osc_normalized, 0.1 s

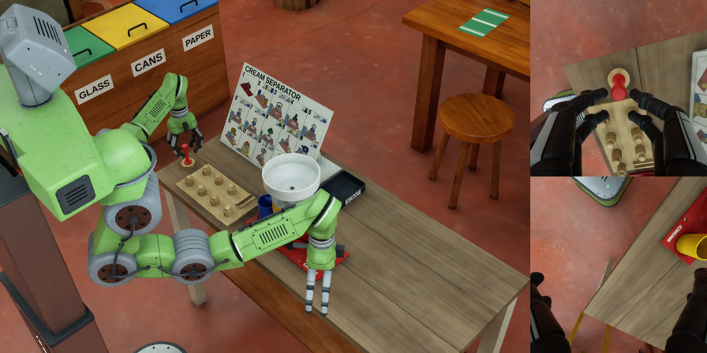R 420 -391 922, 0 0 -100, 81 59 0, 126, tips 18 -100 127, 18 102 129, -18 102 129, -18 -102 128. L 548 371 828, 0 0 -100, 97 -25 0, 30, tips 18 23 147, 18 -23 147, -18 -22 146, -18 23 146. Base. Camera -267 -1077 2174, 46 58 -68, 74 -67 -7

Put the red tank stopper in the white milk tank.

[0.000, 0.000, 0.000, 0.000, 0.000, 0.000, -1.00, 0.000, 0.000, 0.000, 0.000, 0.000, 0.000, 0.000, 0.000, 0.000, 0.000, 0.000, 0.000, -0.001, 0.003, 0.000, 0.000, 0.000, 0.000, 0.55, 0.000, -0.013, 0.000, 0.000, 0.010, 0.000, 0.000, 0.010, 0.000, 0.000, -0.008, -0.003, 0.000, 0.000, 0.000]
